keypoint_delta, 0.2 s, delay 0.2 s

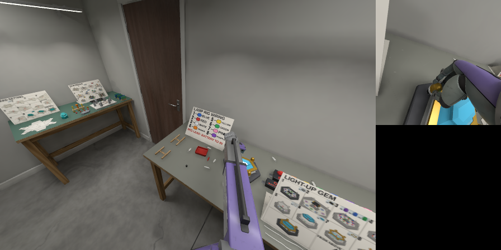R 399 765 708, 0 100 1, 96 0 27, 13, tips 12 33 121, 24 60 121, 1 63 123, -8 29 69, -17 31 60. Base. Camera 1703, 0 57 82, 100 0 0

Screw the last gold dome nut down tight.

R501499500515500517486500480t509532483i497488496m504479490r500500495l500500498 B500500500
